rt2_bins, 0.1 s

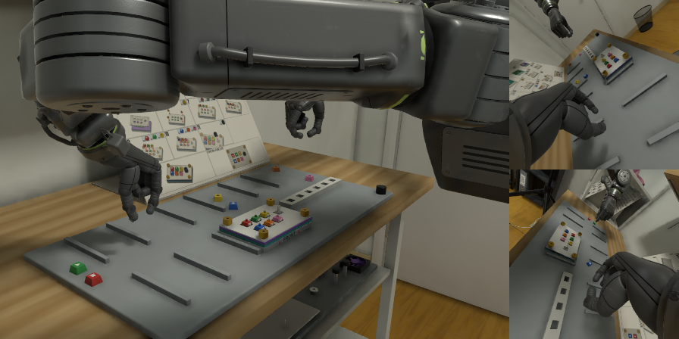R 440 -129 139, 0 0 -100, 36 93 0, 4, tips 15 27 90, 15 52 92, 6 36 62, -8 34 55, -18 33 50. L 486 251 87, 0 0 -100, -6 100 0, 10, tips 13 -23 104, 13 -56 106, 5 -36 62, -8 -34 55, -18 -33 50. Base. Camera -41 673 361, 58 -76 -30, -79 -61 3

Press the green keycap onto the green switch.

0 128 128 128 128 128 128 243 128 128 128 128 128 128 128 128 128 128 128 128 128 128 128 131 135 125 128 128 129 223 128 128 128 128 128 128 128 128 128 128 128 128 128 128 128 128 128 128
